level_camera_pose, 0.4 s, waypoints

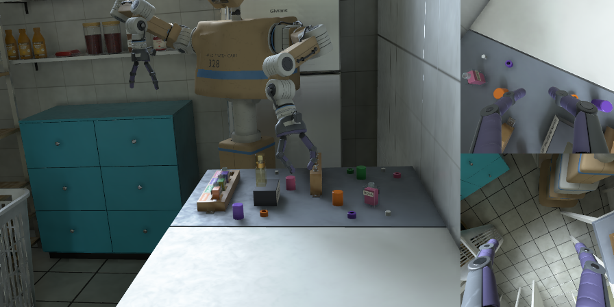R -370 274 2079, 0 100 0, 78 0 -62, 126, tips 0 -74 146, 0 74 147. L 168 446 1397, 16 87 -46, -95 1 -31, 38, tips 0 27 146, 0 -27 147. Base. Camera 581, -2 27 96, 100 7 0
R408568770500600500578500438126t500500500i500500500 L542611599516587454405501469038t500500500i500500500 B500500500

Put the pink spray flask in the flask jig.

L567613599523587456411500454038
